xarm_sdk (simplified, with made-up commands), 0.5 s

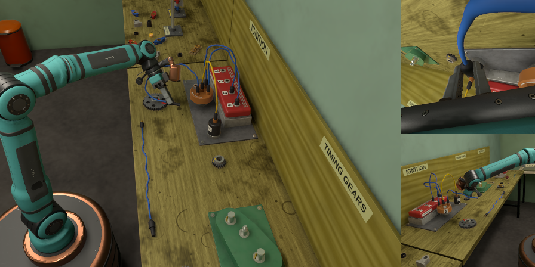R 624 268 972, 39 -55 -73, 25 83 -49, 19. Camera 513 -836 1884, 16 69 -71, 98 -19 3
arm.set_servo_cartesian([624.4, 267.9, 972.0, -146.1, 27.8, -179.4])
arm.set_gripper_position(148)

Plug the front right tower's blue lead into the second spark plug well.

arm.set_servo_cartesian([630.8, 325.0, 986.1, -138.8, 15.0, -157.2])
arm.set_gripper_position(0)
